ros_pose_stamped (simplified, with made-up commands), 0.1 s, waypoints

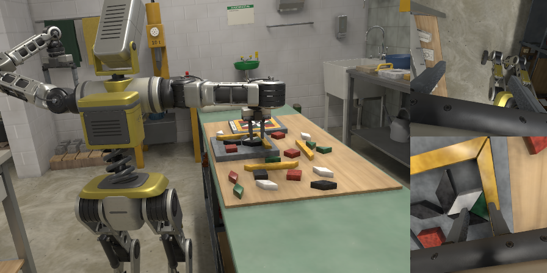R 251 -466 921, 0 0 -100, 19 -98 0, 34. L 281 339 1179, 0 0 -100, 0 -100 0, 110. Base. Camera -1105 -437 1368, 94 13 -31, 11 -99 -8
right_pose: {position: {x: 0.2512, y: -0.4661, z: 0.9206}, orientation: {x: 0.996, y: 0.093, z: 0.000, w: 0.001}}
right_gripper: {position: 0.0343}
left_pose: {position: {x: 0.2809, y: 0.3394, z: 1.1791}, orientation: {x: -1.000, y: 0.000, z: -0.001, w: 0.000}}
left_gripper: {position: 0.1100}
base: {forward: 0.0000, left: 0.0000, turn_left: 0.000}

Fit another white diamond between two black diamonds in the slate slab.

right_pose: {position: {x: 0.2512, y: -0.4661, z: 0.9211}, orientation: {x: 0.996, y: 0.093, z: 0.000, w: 0.002}}
left_pose: {position: {x: 0.2808, y: 0.3391, z: 1.1790}, orientation: {x: -1.000, y: 0.000, z: -0.001, w: 0.000}}
